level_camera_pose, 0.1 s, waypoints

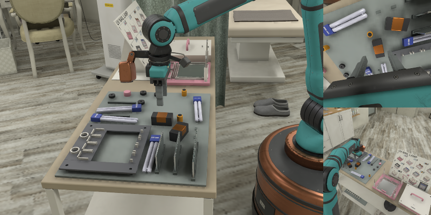R -23 504 981, 0 100 0, -18 0 -98, 59. Camera 610, -2 48 87, 100 5 0
R494626495500600500482500402059

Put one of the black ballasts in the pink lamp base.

R493633494500600500482500402059
